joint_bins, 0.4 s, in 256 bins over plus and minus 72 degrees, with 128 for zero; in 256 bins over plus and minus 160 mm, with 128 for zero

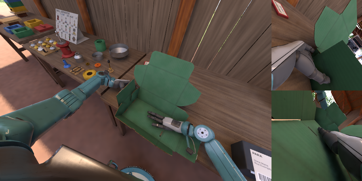R joints 19 23 -35 93 73 -49 -63, 421 -32 731, 13 35 -93, 22 90 38, 30, tips 55 104 75, 27 144 97, 5 154 102. L joints 48 26 -29 40 116 -85 -6, 513 173 848, -53 -84 -11, -83 49 27, 67, tips 16 8 123, 15 -106 124, 6 -44 75. Torso joints 282. Base. Head 20 50. Camera 149 26 1333, 61 22 -76, 34 -94 0

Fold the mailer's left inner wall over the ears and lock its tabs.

128 128 128 128 128 128 128 39 128 128 128 128 128 128 128 128 128 133 133 121 134 124 118 145 172 128 128 127 128 128 128 128 128 128 128 128 128 128 128 128
